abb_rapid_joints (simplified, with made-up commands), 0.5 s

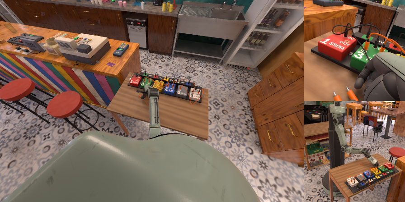R joints -40 13 97 12 -69 20, 489 457 12, -19 36 -91, 88 48 0, 14, tips 22 33 129, 23 80 130, 8 52 90, -13 48 79. Torso joints 625. Base. Head 38 57. Camera 86 43 772, 44 34 -84, 61 -79 0
MoveAbsJ [-40.4,13.4,96.7,11.9,-68.6,20.0], v10, fine, tool0;
g_MoveTo 13.7;
Set_thumb [22.3,33.2,128.7];
Set_index [23.2,79.8,130.4];
Set_middle [8.0,52.3,89.9];
Set_ring [-13.3,48.4,79.3];
Set_torso [624.8];
Set_base [0.0,0.0,0.0];
Set_head [37.5,56.6];

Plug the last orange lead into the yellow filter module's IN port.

MoveAbsJ [-40.5,13.1,94.8,12.0,-66.3,19.6], v30, fine, tool0;
g_MoveTo 14.0;
Set_thumb [22.4,32.7,128.3];
Set_index [23.1,80.1,130.5];
Set_middle [8.0,52.7,89.6];
Set_ring [-13.3,47.7,80.0];
Set_head [37.4,56.6];
